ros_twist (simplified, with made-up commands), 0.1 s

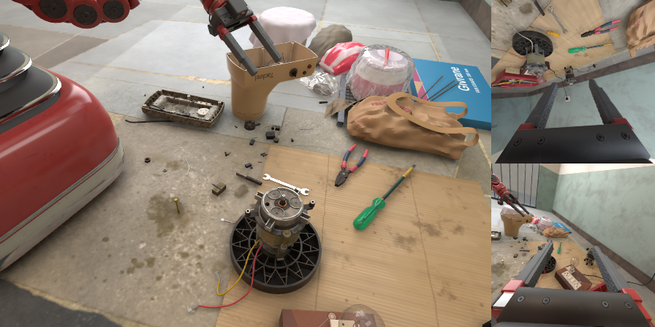R 677 -183 389, 32 94 -7, 93 -30 21, 80. L 509 410 287, 81 -18 -57, 27 96 9, 63. Camera 772 -127 572, -35 62 -70, 86 51 2

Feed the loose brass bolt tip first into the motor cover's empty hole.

right_twist: {linear: {x: 0.000, y: 0.000, z: 0.000}, angular: {x: 0.00, y: 0.00, z: 0.00}}
right_gripper: {position: 0.080}
left_twist: {linear: {x: -0.020, y: -0.092, z: -0.039}, angular: {x: 0.35, y: 0.12, z: -0.59}}
left_gripper: {position: 0.061}
